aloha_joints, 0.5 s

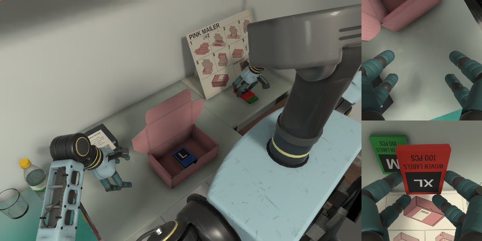R joints 13 102 -35 108 86 -48 -67, 440 -486 928, 32 -4 -95, 11 99 0, 51, tips 18 -31 131, 19 36 131, -19 23 130, -19 -24 130. L joints 36 47 -34 114 81 -94 11, 429 146 967, -4 -44 -90, -80 55 -23, 70, tips 19 43 131, 19 -43 131, -19 -43 131, -19 43 131. Torso joints 729. Base. Camera -6 310 1639, 50 -48 -72, -70 -72 -1
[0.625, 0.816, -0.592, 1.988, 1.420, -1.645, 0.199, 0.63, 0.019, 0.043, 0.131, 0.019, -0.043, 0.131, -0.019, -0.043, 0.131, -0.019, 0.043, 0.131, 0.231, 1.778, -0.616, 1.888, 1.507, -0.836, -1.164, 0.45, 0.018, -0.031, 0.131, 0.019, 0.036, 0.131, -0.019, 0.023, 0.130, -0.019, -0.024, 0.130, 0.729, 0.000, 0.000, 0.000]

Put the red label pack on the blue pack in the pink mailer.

[0.637, 0.801, -0.601, 1.957, 1.415, -1.650, 0.186, 0.63, 0.019, 0.043, 0.131, 0.019, -0.043, 0.131, -0.019, -0.043, 0.131, -0.019, 0.043, 0.131, 0.227, 1.740, -0.591, 1.865, 1.490, -0.870, -1.170, 0.32, 0.018, -0.027, 0.131, 0.020, 0.027, 0.130, -0.019, 0.023, 0.130, -0.019, -0.024, 0.130, 0.729, -0.118, 0.005, -0.071]
